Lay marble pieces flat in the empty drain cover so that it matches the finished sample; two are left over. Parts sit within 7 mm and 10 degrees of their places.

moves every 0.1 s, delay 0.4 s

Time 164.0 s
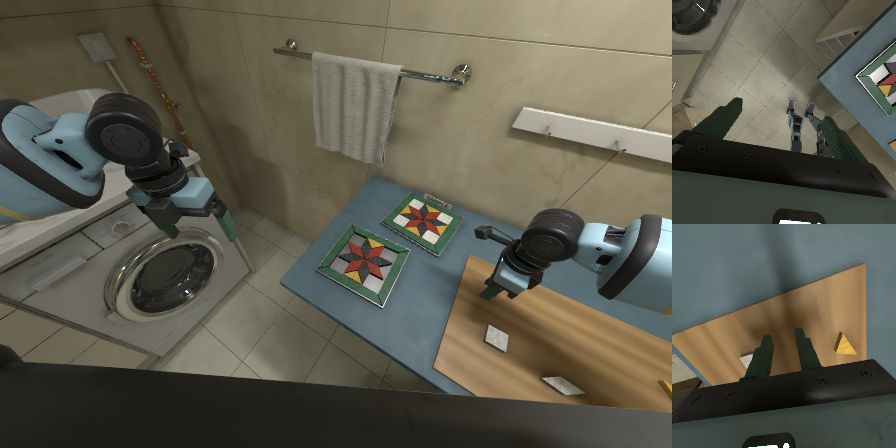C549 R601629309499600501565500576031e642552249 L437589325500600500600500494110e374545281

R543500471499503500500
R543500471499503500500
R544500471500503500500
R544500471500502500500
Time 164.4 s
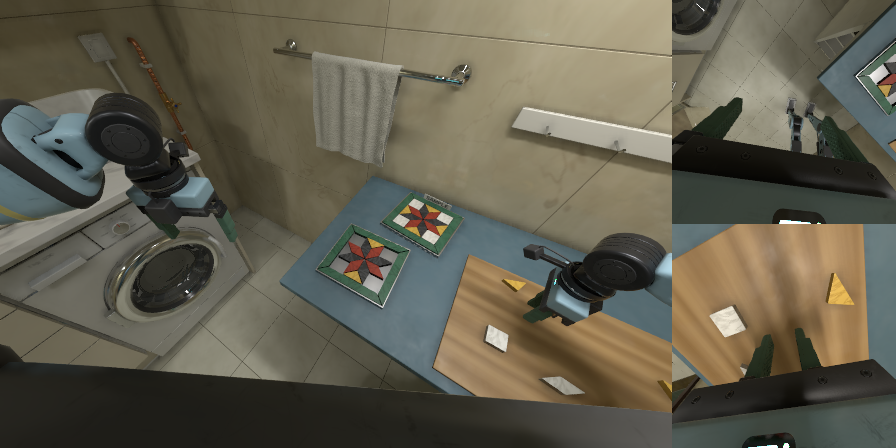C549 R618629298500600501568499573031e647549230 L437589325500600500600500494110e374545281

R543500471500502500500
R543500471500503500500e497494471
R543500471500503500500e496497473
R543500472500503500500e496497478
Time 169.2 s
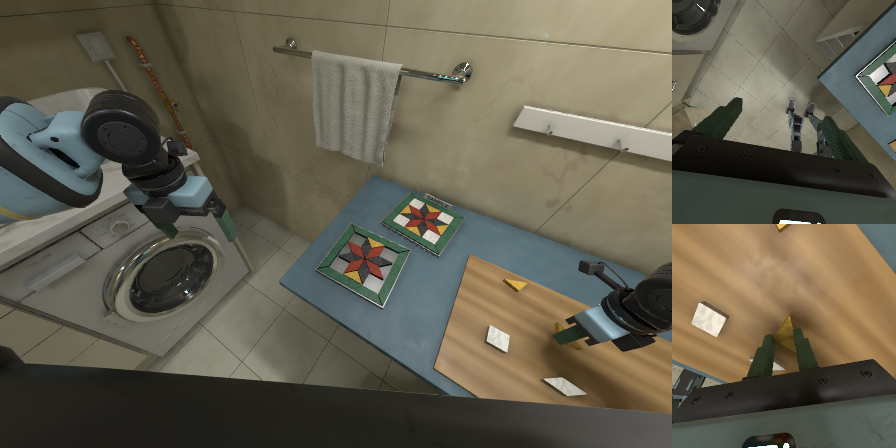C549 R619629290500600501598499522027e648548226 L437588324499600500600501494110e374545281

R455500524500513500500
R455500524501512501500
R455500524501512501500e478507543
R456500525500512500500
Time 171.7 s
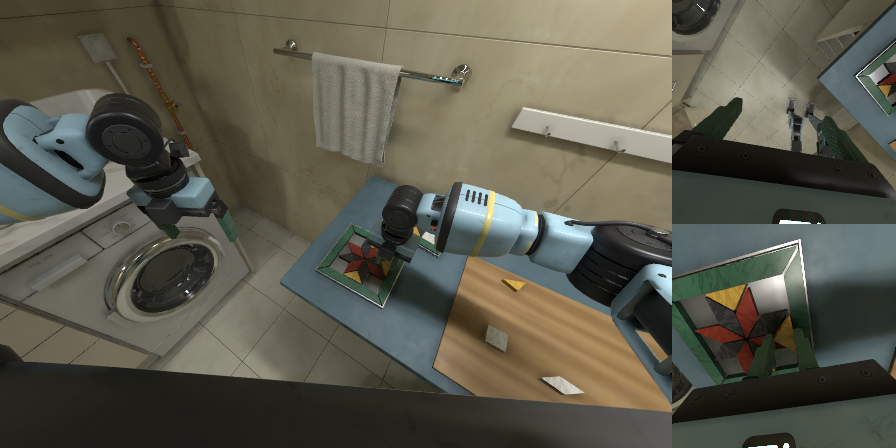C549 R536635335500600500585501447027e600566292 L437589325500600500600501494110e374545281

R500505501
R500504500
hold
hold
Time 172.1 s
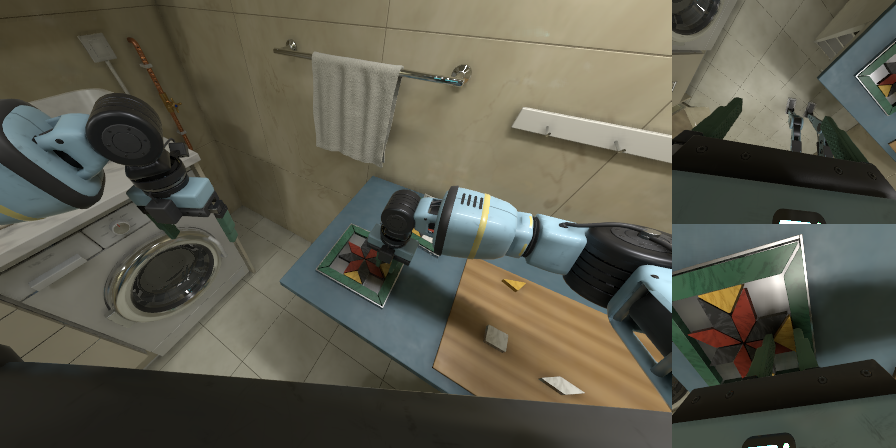C549 R536638335500600500585500447027e599566292 L437589325500600500600501494110e374545281

hold
R500500500500500500510
R500500500500500500504
R500496500
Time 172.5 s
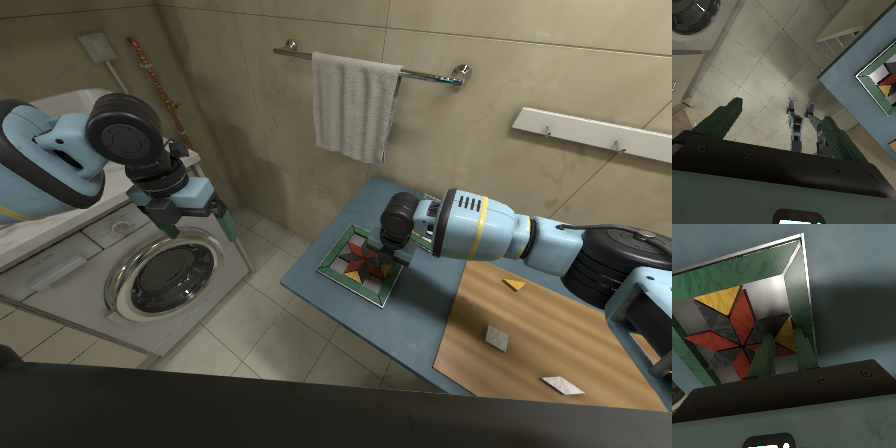C549 R536639335500600500585500447027e599567292 L437589325500600500600501494110e374545281

R500490500
R505483499500502500500
R513478498500506500500
R524481497500511500500
R536490495500515500500e529491485
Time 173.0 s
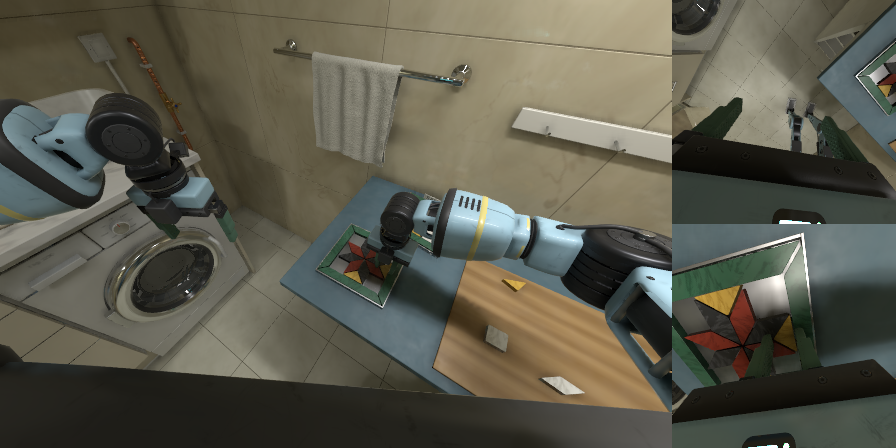C549 R536637335500600500585500447031e599566292 L437589325500600500600501494110e374545281

R544497493500517500500e533493481
R545499493500519500500e533496478
R545501492500519500500e530498477
R545500493500518500500e529495475
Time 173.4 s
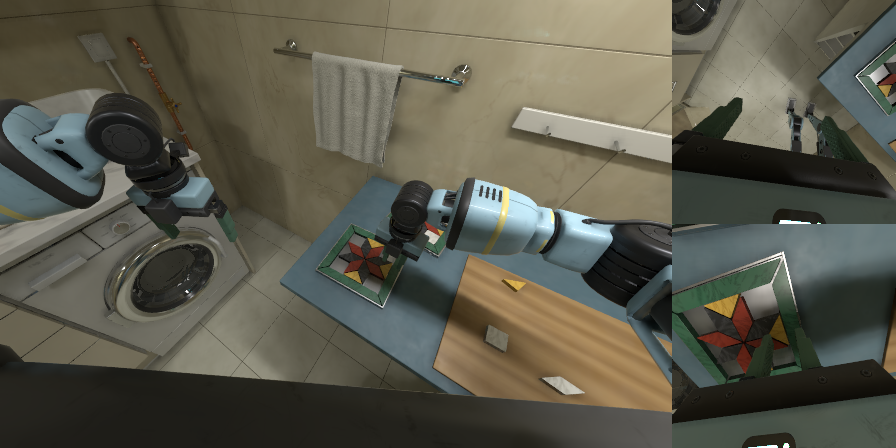C549 R544630334500600500578500437031e609562288 L437589325500600500600500494110e374545281

R545500493500519500500
R545500493500519500500
R545500493500518500500
R545500493500518500500
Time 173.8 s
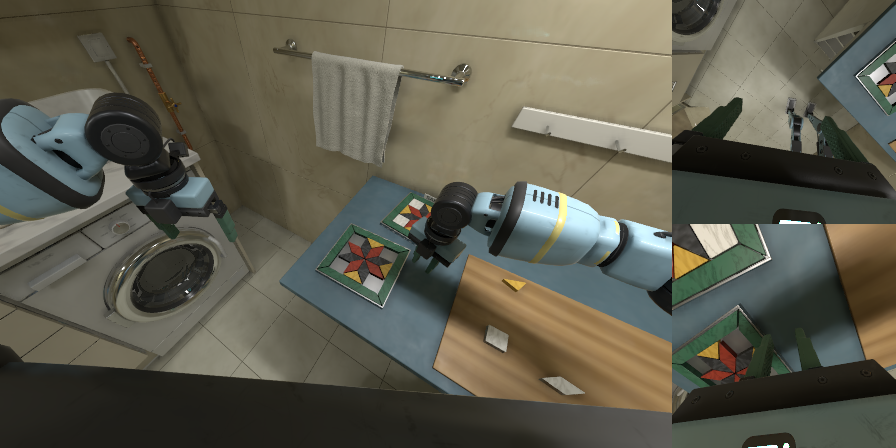C549 R564629331500600501557501418031e623560278 L437589324500600500600500494110e374545281

R545500493500519500500
R545500493500519500500
R545501492500518500500e514493478
R545500493500518500500e513492478
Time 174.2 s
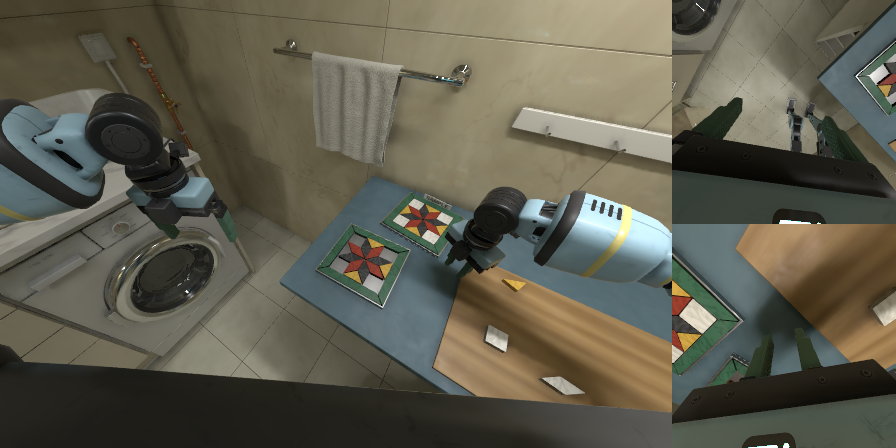C549 R587629327499600501528501404031e633559266 L437589325500600500600500494110e374545281

R543500494500518500500e510494481
R540503493500517499500
R531504495500513499500
R521506497500509500500
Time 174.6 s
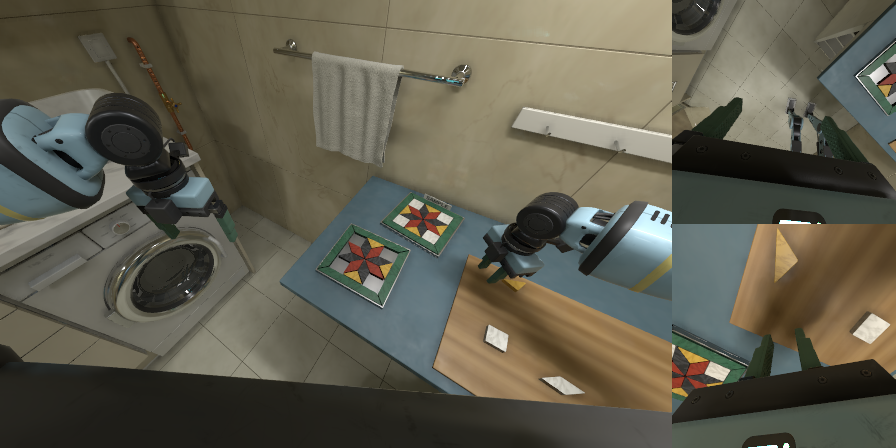C549 R607629324499600501500501400031e639556255 L437589325500600500600500494110e374545281

R512506498500505500500
hold
R501500500
hold
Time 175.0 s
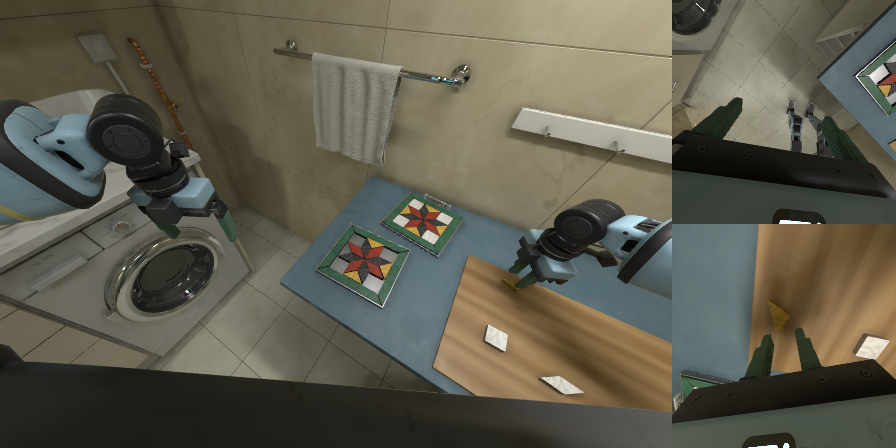C549 R620631322500600501481501402031e642555250 L437589325500600500600500494110e374545281

hold
hold
R500507500500500500508
R500514500
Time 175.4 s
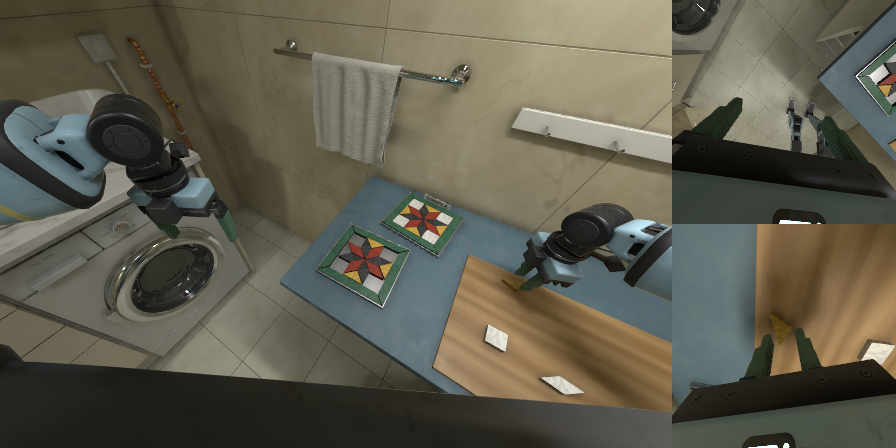C549 R622632322500600501478501402031e642556249 L437589325500600500600501494110e374545281

R500515500
R500512500
R500508500
R500504500
R500502500
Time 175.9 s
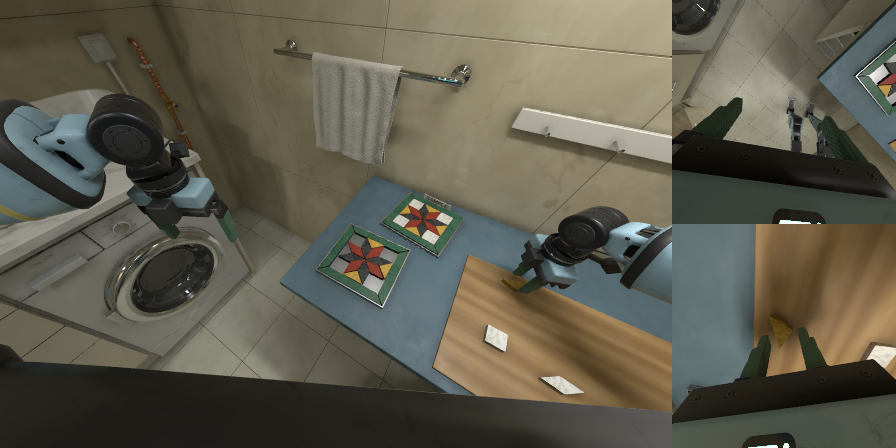C549 R622636322500600501478501402039e641557250 L437589325500600500600501494110e374545281

hold
hold
hold
R500500500500500500484
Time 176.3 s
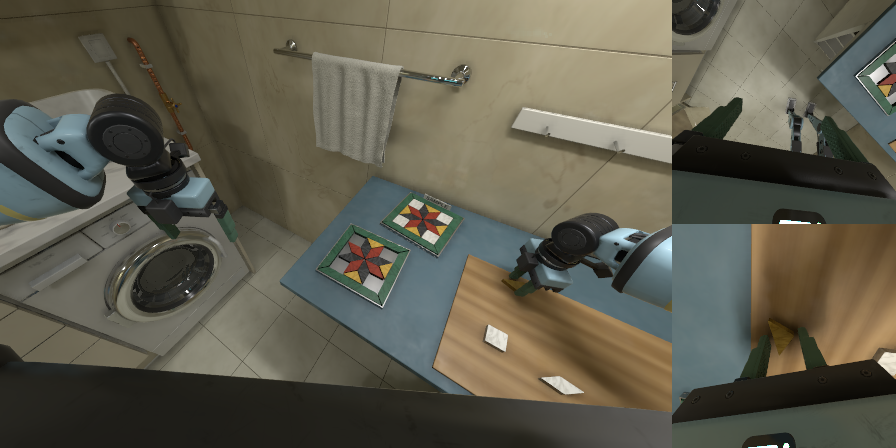C549 R622639322500600501478501402039e641558251 L437589325500600500600501494110e374545281

hold
hold
hold
R500496500
R500488500500500500495
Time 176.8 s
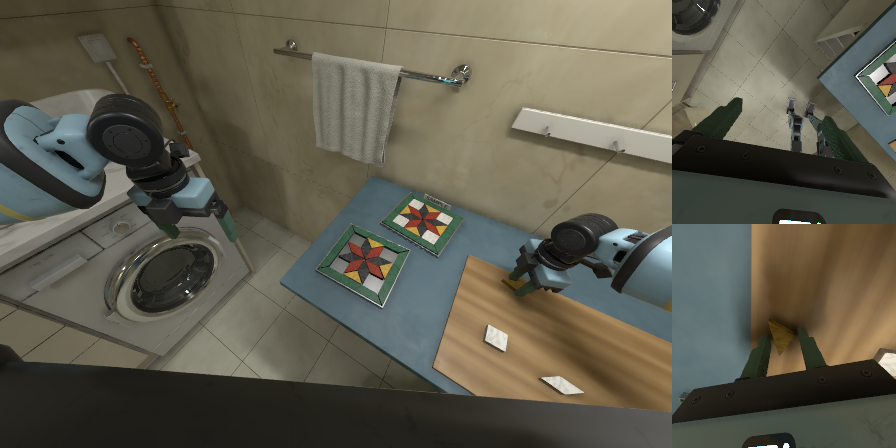C549 R622639322500600501478501402028e641558251 L437589325500600500600501494110e374545281

R495481501500499500500
R487478504500496501500
R474482507499492501500
R461492510499488500500e491500521
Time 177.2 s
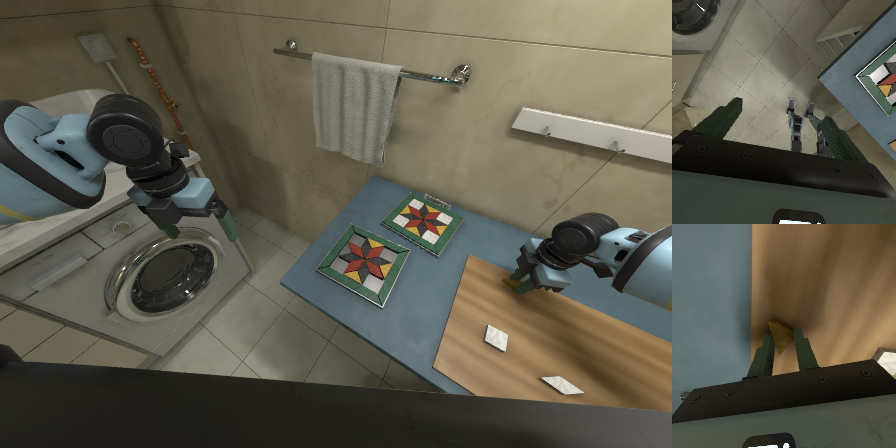C549 R622637322500600501478501402027e641557250 L437589325500600500600501494110e374545281

R454498513500485499500e488502525
R452500513500485500500e485504527
R452500512500485500500
R452500513501485500500
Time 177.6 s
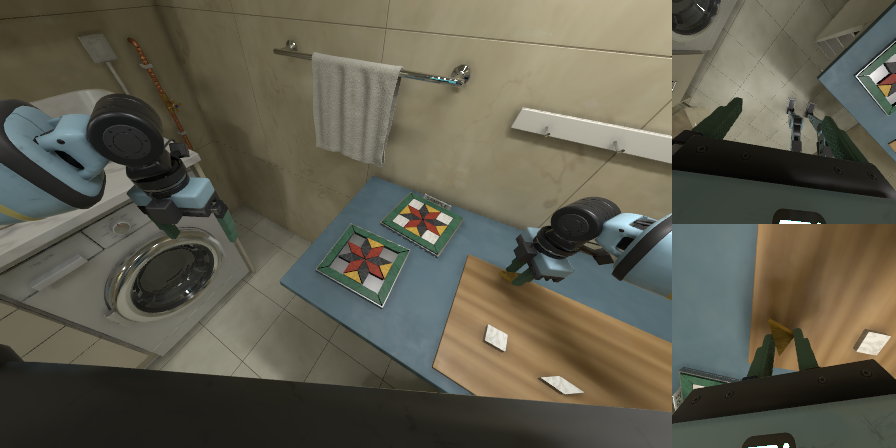C549 R608629325500600500493500400027e639556255 L437589325499600500600501494110e374545281

R453500513501485501500
R452500512500485501500
R452500512500485500500e473503530
R453500513500485500500e471501529
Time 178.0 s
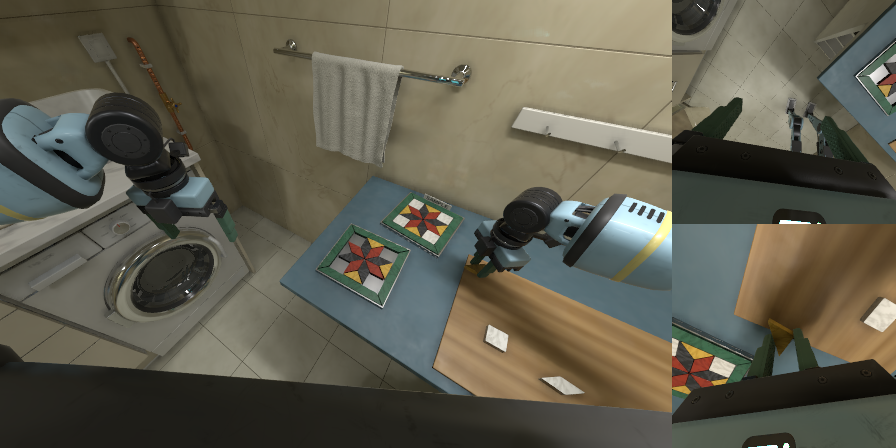C549 R590629330500600501513501401027e632558267 L437589325499600500600501494110e374545281

R453499513500485500500e469503527
R452500512500485500500e467504526
R453501512501485500500e466503525
R453500513501485500500
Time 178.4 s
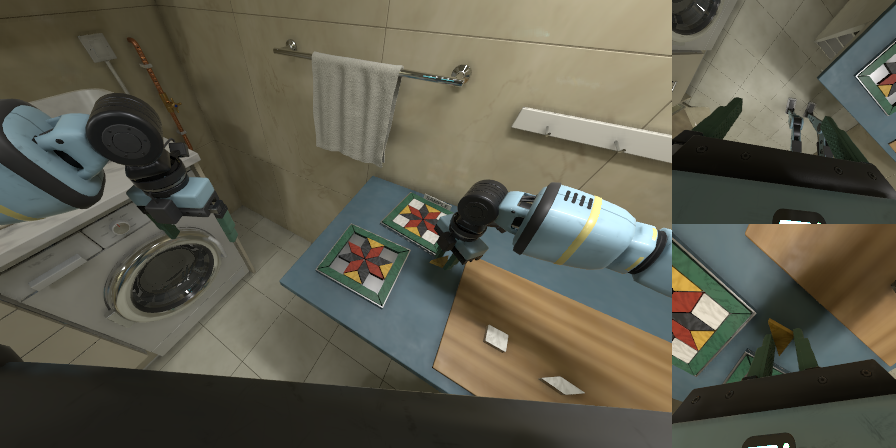C549 R566629337499600500538501408027e621560279 L437589325499600500600501494110e374545281

R452499513500485500500
R452499513500485500500
R453500512501485500500
R452500512501485500500e455499515
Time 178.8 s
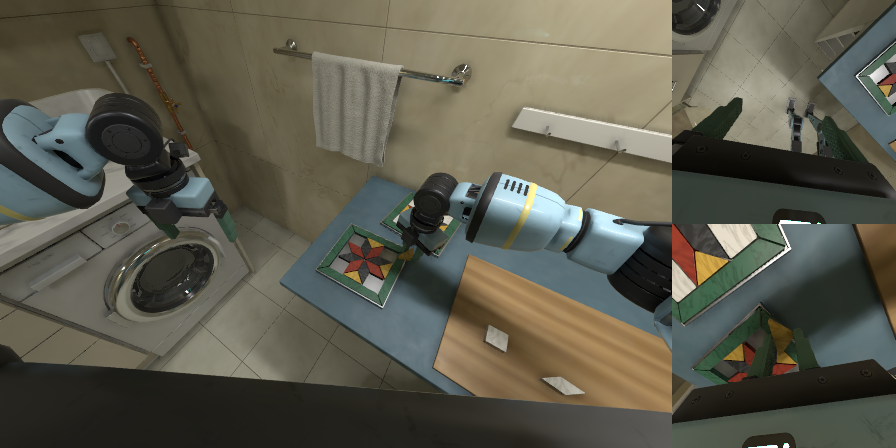C549 R548629341499600501556501417027e605562290 L437589324499600500600501494110e374545281

R454502512500486500500e454498512
R458505511500487500500
R467508508501489500500
R478508506501493500500
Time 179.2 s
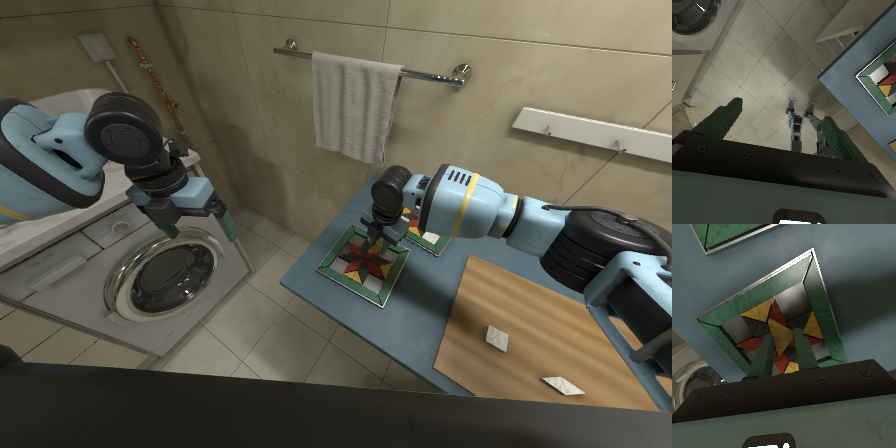C549 R524629347500600500576501434027e586563298 L437589325499600500600501494110e374545281

R488506504500496500500
R495503501
R499500500
hold
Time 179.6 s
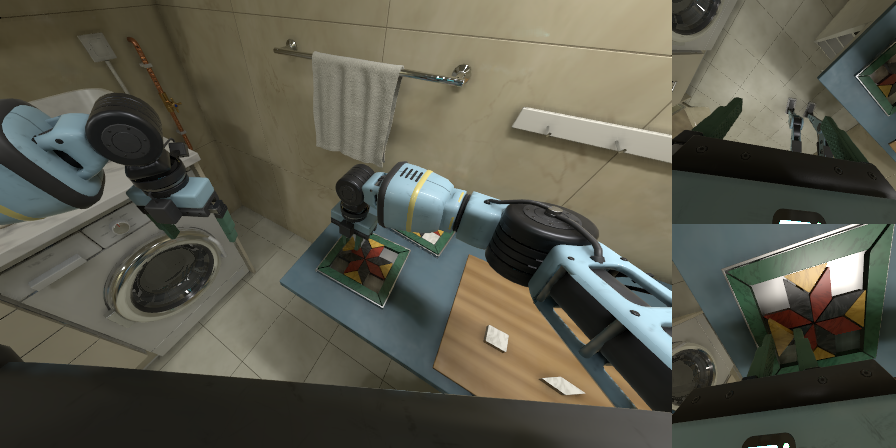C549 R511632351500600500584500446027e570564301 L437589325499600500600501494110e374545281

hold
hold
R500504500
R500509500
R500510500
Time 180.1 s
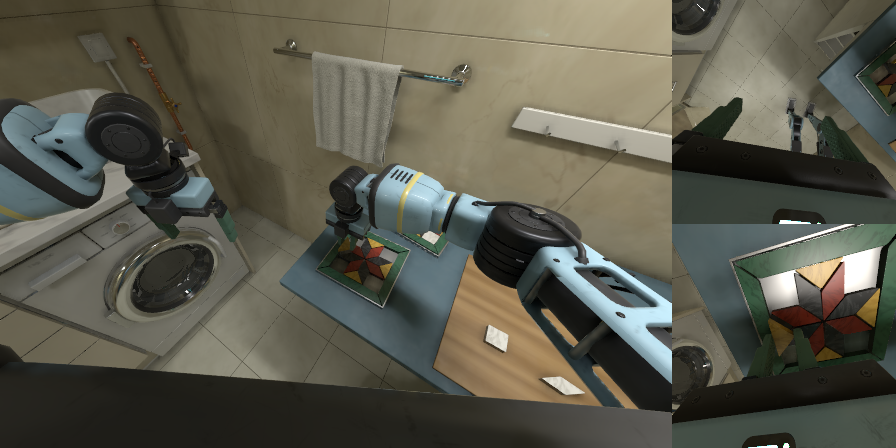C549 R510633351500600500584500446027e568564301 L437589325500600500600500494110e374545281

R500507500
R500506500
R500506500500500501500
R500505500
R501503501
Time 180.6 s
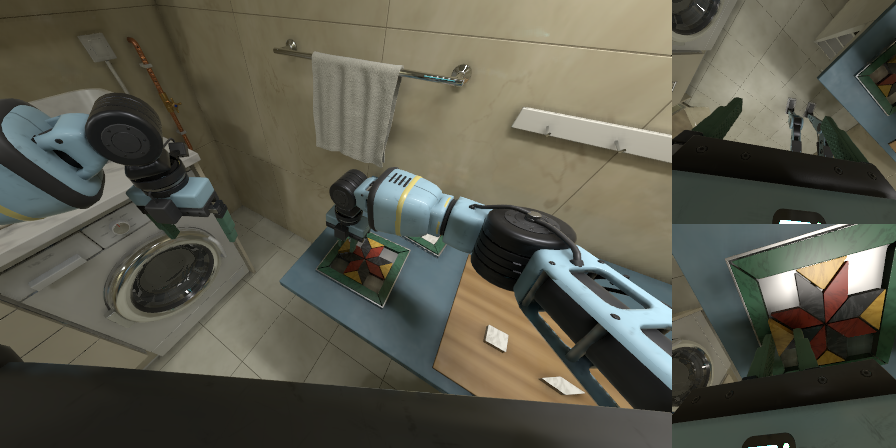C549 R510636351500600500584500446027e567566300 L437589324500600500600501494110e374545281

hold
hold
hold
R500500500500500500510
